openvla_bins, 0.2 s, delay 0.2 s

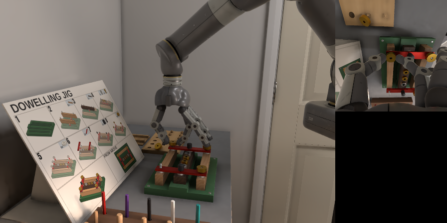R 18 88 919, 2 97 22, 97 4 -22, 22, tips 0 -24 176, 30 113 166, 0 21 178, -30 111 168. Base. Camera 1243, 2 -97 -23

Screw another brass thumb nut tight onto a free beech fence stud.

128 129 128 126 65 113 47 128 125 128 128 128 128 128 130 128 128 128 128 128 128 128
